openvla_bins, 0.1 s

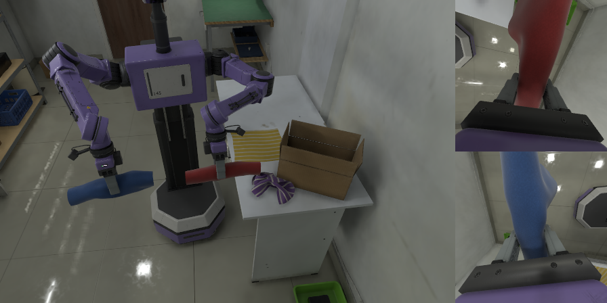R -370 110 981, 8 85 52, -31 -47 82, 50. L -28 69 1050, 7 90 43, 20 41 -89, 50. Base. Camera 1102, -1 -73 -68

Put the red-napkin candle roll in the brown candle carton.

128 128 128 128 128 128 108 128 128 128 128 128 128 108 130 128 128
